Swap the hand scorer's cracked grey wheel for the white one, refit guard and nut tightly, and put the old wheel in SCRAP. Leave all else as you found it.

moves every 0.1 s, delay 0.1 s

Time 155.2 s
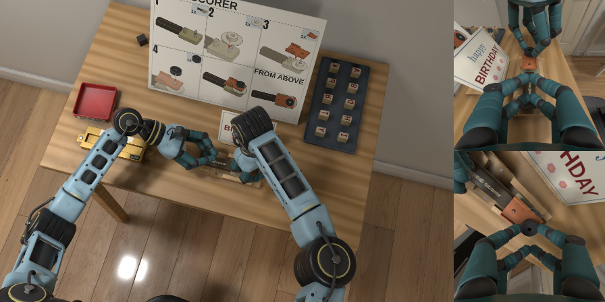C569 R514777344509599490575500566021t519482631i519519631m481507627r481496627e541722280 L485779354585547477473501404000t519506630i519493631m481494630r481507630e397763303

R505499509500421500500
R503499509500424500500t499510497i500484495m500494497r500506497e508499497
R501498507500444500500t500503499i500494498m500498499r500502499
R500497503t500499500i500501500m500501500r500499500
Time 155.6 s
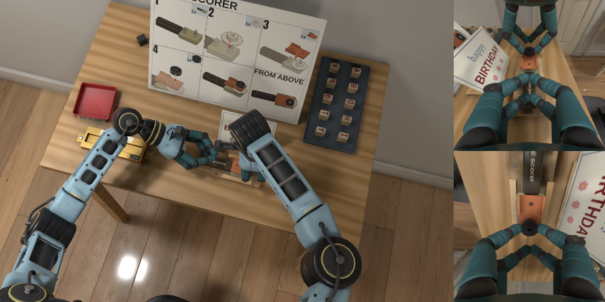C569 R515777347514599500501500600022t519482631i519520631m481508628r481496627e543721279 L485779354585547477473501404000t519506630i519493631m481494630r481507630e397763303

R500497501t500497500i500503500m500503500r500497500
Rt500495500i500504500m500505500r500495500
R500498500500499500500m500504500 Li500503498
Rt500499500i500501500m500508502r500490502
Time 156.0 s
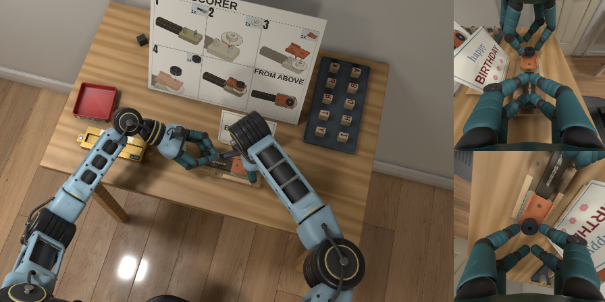C569 R515776348513599503482500598030t519477631i519523631m481511628r481492627e544721279 L485779354585547477473501404000t519506630i519493631m481494630r481507630e397763303

Rm500509502r500488503
R501500499t499500500m500509503r500489503
R501500497500513500500r500492502
R500500494500536500500m500504501
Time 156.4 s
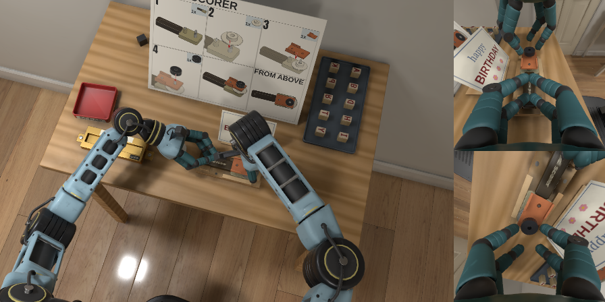C569 R515776348514599503482500598031t519477631i519524631m481520630r481481630e544721279 L485779354585547477473501404000t519506630i519492630m481494630r481507630e397763303

R499500491500558500500r500497501
R497500490500572500500
R495500490500577500500
R494500491500578500500
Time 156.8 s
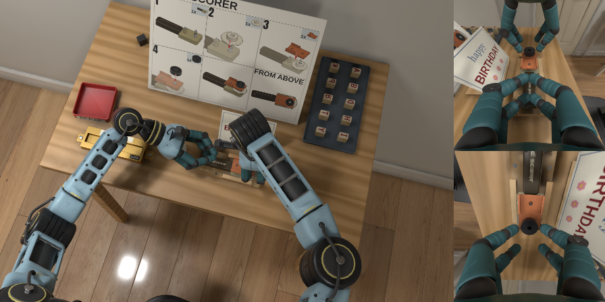C569 R515776346513599495540500591031t518476631i519524631m481523631r481477631e541722280 L485779354585547477473501404000t519506630i519492630m481494630r481507630e397763303

R493500492500579500500
R491500494500579500500
R490500496500579500500
R490500498500579500500e500511498
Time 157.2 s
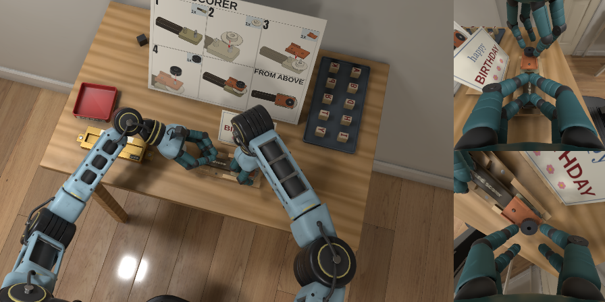C569 R512776343504599487596500529031t518476631i519524631m481523631r481477631e540723280 L485779354585547477473501404000t519506630i519492630m481494630r481507630e397763303

R490500500500579500500
R491500502500579501500
R491500505500579501500
R493500507500579501500
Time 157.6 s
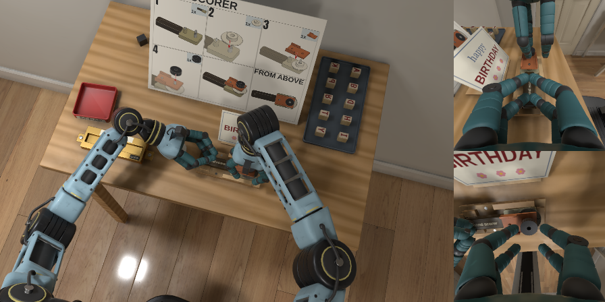C569 R509776344493599489584500446031t518476631i519524631m481523631r481477631e541727279 L485779354585547477473501404000t519506630i519492630m481494630r481507630e397763303

R494500508500579501500
R497499509500579500500
R499499509500579501500
R501499510500580501500e503511496 Li500504499
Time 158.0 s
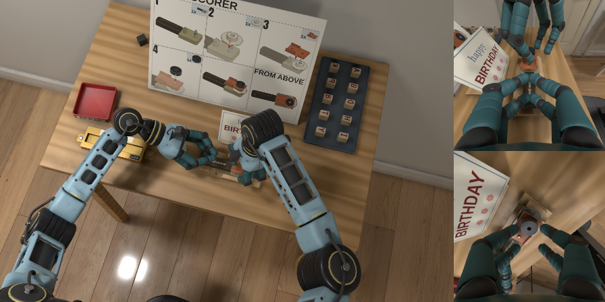C569 R507776347487599499514501401031t518476631i519524631m481523631r481477631e544730277 L485779354585547477473501404000t519506630i519492630m481494630r481507630e397763303

R504500509500580501500
R505500509500579501500
R507500507500579501500
R508500506500579501500
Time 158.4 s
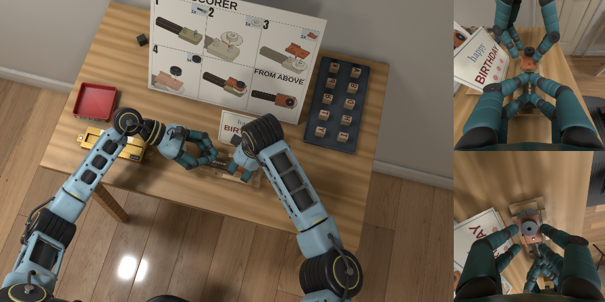C569 R508776350490599510434501425031t518476631i519524631m481523631r481477631e545733276 L485779354585547477473501404000t519506630i519493630m481494630r481507630e397763303

R510500503500579501500
R510500501500579500500
R510500499500579500500
R510500497500579500500
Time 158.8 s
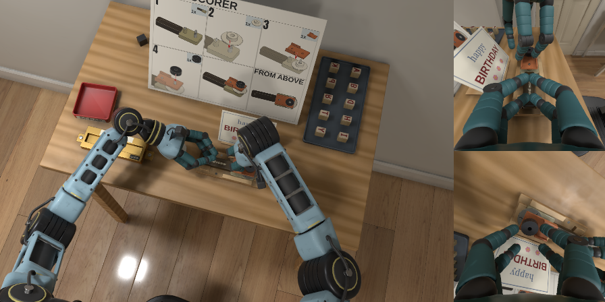C569 R511776351500599514400500502031t518476631i519524631m481523631r481477631e543734276 L485779354585547477473501404000t519506630i519493630m481494630r481507630e397763303

R509501496500567500500
R506502497500544500500
R503502498t500504500i500494500m500496500r500505500
hold
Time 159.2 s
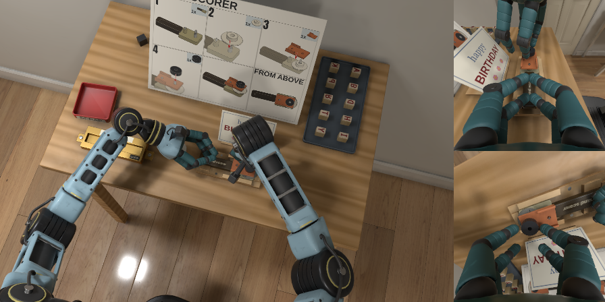C569 R514776351509599511423500564031t518477631i519524631m481523631r481477631e541735276 L485779354585547477473501404000t519506630i519493630m481494630r481507630e397763303

Rt500504500i500494500m500496500r500505500
Rt500504500i500499499m500496500r500505500
Rt500499500i500500499m500496500r500504500
Rt500499500m500496500
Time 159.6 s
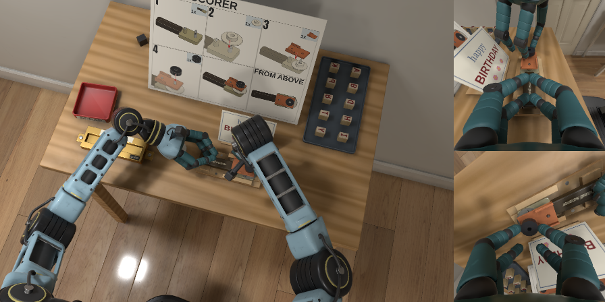C569 R514776351509599510425500567024t518480631i519521632m481518631r481483631e541735276 L485779354585547477473501404000t519506630i519493630m481494630r481507630e397763303

Rt500504499i500490498m500495499r500506498
Rt500510497i500483495m500489496r500512495
Rt500514495i500478492m500484493r500517492
hold
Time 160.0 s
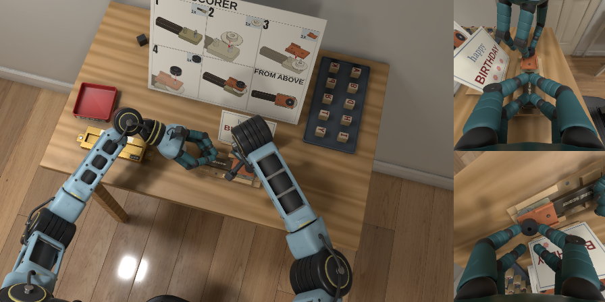C569 R514776351509599511425500566022t518481631i519519631m481510629r481492628e541735276 L485779354585547477473501404000t519506630i519493630m481494630r481507630e397763303

R499500500500487500500t500514496i500478492r500509496e500502499
R496500501500464500500i500478491
R493500502500442500500
R491500502500428500500
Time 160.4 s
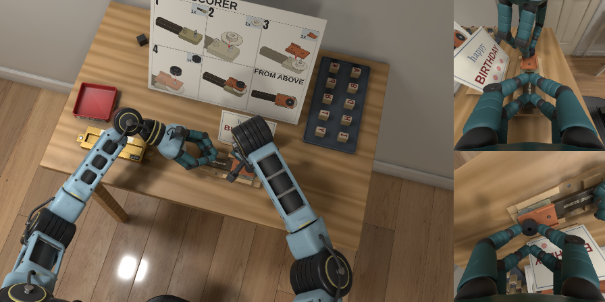C569 R513776351507599512414500551021t518482631i519519631m481507627r481495627e542736276 L485779354585547477473501404000t519506630i519493630m481494630r481507630e397763303

R490500500500423500500
R490500498501421500500
R490500496501421500500
R491500494500421500500
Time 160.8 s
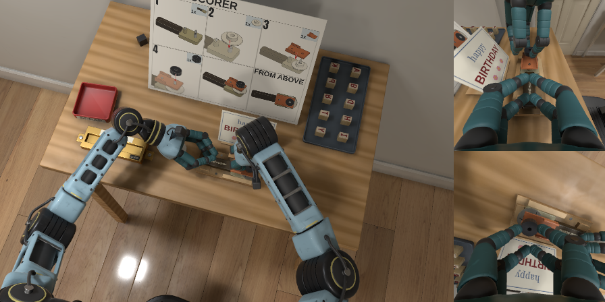C569 R510776351496599513404500471021t518482631i519519631m481507627r481495627e545734275 L485779354585547477473501404000t519506630i519493630m481494630r481507630e397763303

R493500492500421500500
R494500490500421500500
R497500489500421500500
R499500489500421500500e492494505
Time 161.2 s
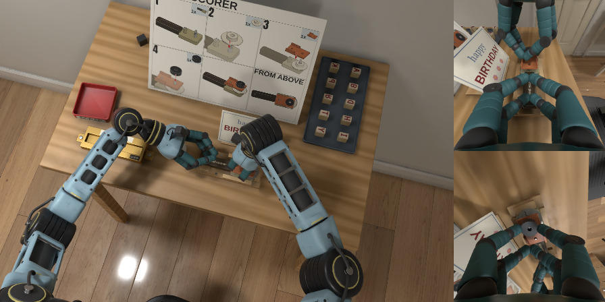C569 R507776349487599506460500408021t518482631i519519631m481507627r481495627e544731276 L485779354585547477473501404000t519506630i519493630m481494630r481507630e397763303

R501500488500421500500
R503500489500420500500
R506500490500420500500
R508500491500420500500 Li500503498
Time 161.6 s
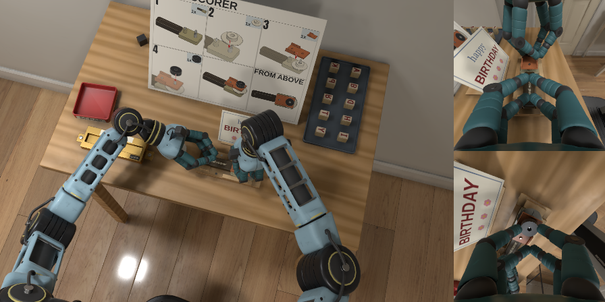C569 R507776345488599494544500410021t518482631i519519631m481507627r481495627e542728278 L485779354585547477473501404000t519506630i519493630m481494630r481507630e397763303

R509500493500421500500
R510500494500421500500
R511500497500421500500 Li500503499
R512500499500421500500
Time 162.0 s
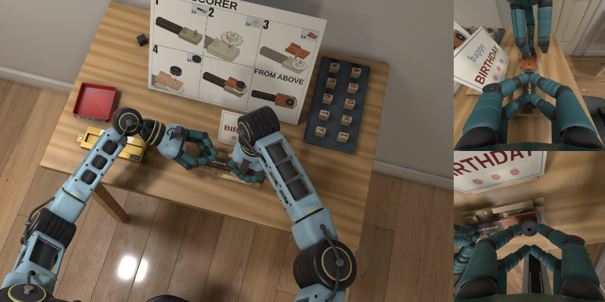C569 R509776343495599488594500465021t518482631i519519631m481507627r481495627e541726279 L485779354585547477473501404000t519506630i519492630m481494630r481507630e397763303

R511500501500421499500
R511500504500421499500
R509500506500421499500
R508500507500421500500
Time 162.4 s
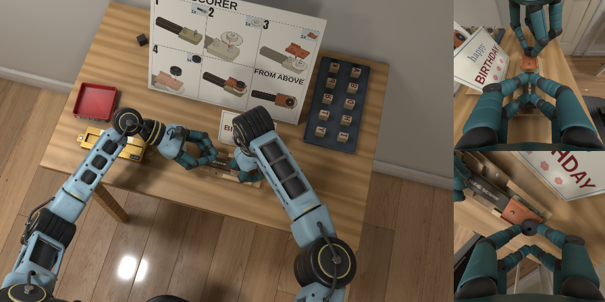C569 R513776344508599489582500557021t518482631i519519631m481507627r481495627e541722280 L485779354585547477473501404000t519506630i519492630m481494630r481507630e397763303

R506500508500421500500
R503500509500420500500e508498498 Li500504499
R502499508500433499500t500507497i500489496m500496498r500504498e506498499
R501498505500456499500t500499500i500499500m500499500r500499500e503500500
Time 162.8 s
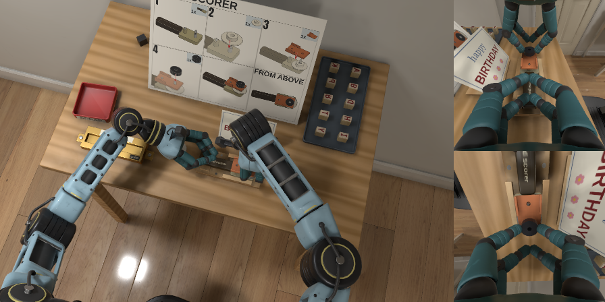C569 R515776347513599499510499600021t518482631i519519631m481507627r481495627e543721279 L485779354585547477473501404000t519506630i519493630m481494630r481507630e397763303

Rt500498500i500502500m500502500r500498500
R500498500t500496500i500504500m500504500r500496500
Rt500495500i500505499m500510501r500489501
Rt500495500m500511503r500487503
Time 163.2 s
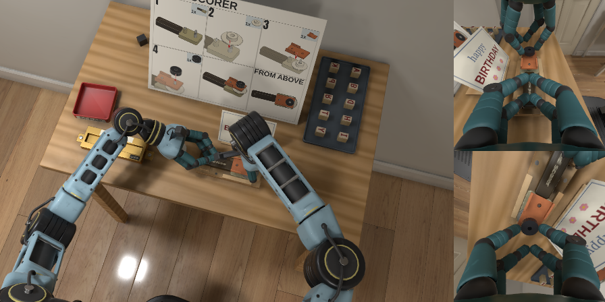C569 R515776348514599503482499598028t518478631i519523631m481510628r481492627e544721279 L485779354585547477473501404000t519506630i519493631m481494630r481507630e397763303

Rt500499500i500501500m500510503r500488503
Ri500499500m500507502r500492502
R500500499500504500500m500505501r500495501
R500500496500524500500r500497501
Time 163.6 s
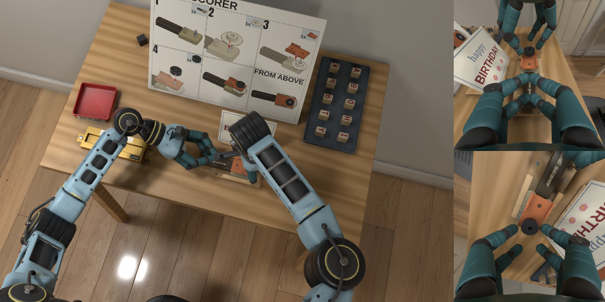C569 R515776348514599503482499598033t518476631i519525631m481520630r481480630e544721279 L485779354585547477473501404000t519506630i519493631m481494630r481507630e397763303

R500500493500547501500
R499500490500566501500
R497500490500575500500r500499500
R495500490500578500500
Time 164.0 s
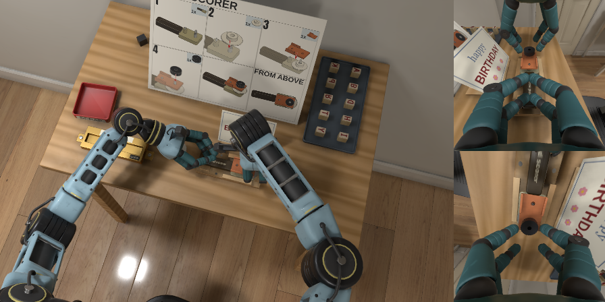C569 R515776346513599496530500595032t518476631i519524631m481523631r481477631e542722279 L485779354585547477473501404000t519506630i519493631m481494630r481507630e397763303

R493499491500579500500
R492500493500579500500
R490500495500579500500
R490500497500579500500
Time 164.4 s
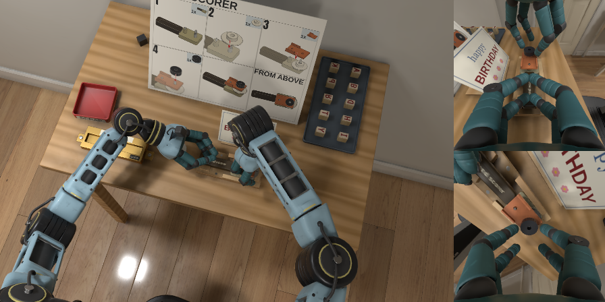C569 R513776343505599488592500539032t518476631i519524631m481523631r481476631e540723280 L485779354585547477473501404000t519506630i519493631m481494630r481507630e397763303

R489499499500579501500e501511498
R490500501500579501500
R491500504500578501500
R493500506500578501500
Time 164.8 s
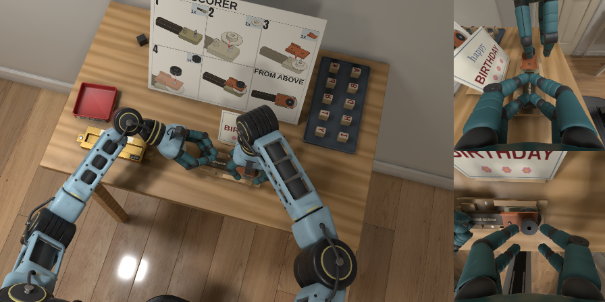C569 R509776343494599488590500456032t518476631i519524631m481523631r481476631e541726279 L485779354585547477473501404000t519506630i519493631m481494630r481507630e397763303

R494500508500579501500
R496500508499579501500
R497500509500579501500
R500500509500579501500
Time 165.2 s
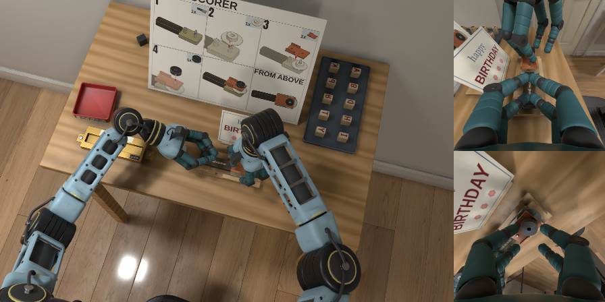C569 R507776346487599497525501403032t518476631i519524631m481523631r481476631e544729277 L485779354585547477473501404000t519506630i519493631m481494630r481507630e397763303

R502500510500579500500e502511496
R504499509500579501500 Li500503498
R505500508500575501500
R504501505500555501500
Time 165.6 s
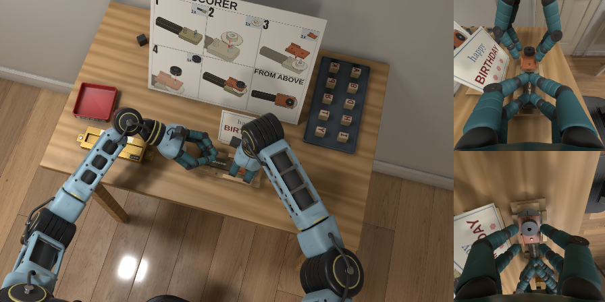C569 R507776350489599508443501418032t518476631i519524631m481523631r481476631e545732276 L485779354585547477473501404000t519506630i519493630m481494630r481507630e397763303

R503502503500532500500t500505500i500495500m500496500r500505500
hold
R501501500500504500500t500505500i500495500m500496500
R500500499t500501500i500498500m500496500r500505500
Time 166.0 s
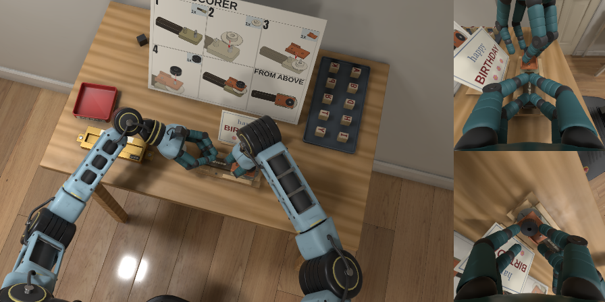C569 R508776351492599512417500445025t518480631i519521631m481520631r481480631e545733276 L485779354585547477473501404000t519506630i519492630m481494630r481507630e397763303

Ri500501500m500496500r500505500
R500500499t500502500i500498500m500499500r500501500
Rt500507498i500490498m500493498r500506498
Rt500512496i500483494m500487495r500513495
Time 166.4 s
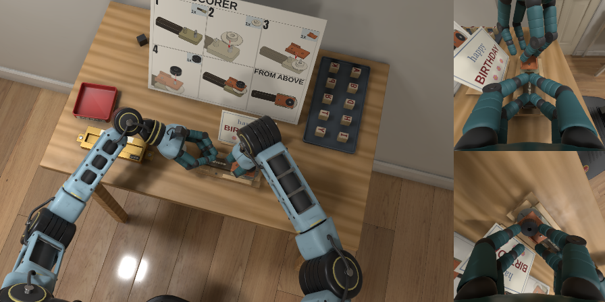C569 R508776351492599512417500445023t518480631i519520631m481516631r481484631e545733276 L485779354585547477473501404000t519506630i519492630m481494630r481507630e397763303

R500500499500496500500t500514495i500480492m500483493r500517493
R498500497500476500500i500480492m500488494r500512494
R496500494500453500500t500515495i500479492m500492496r500508496
R495500492500434500500
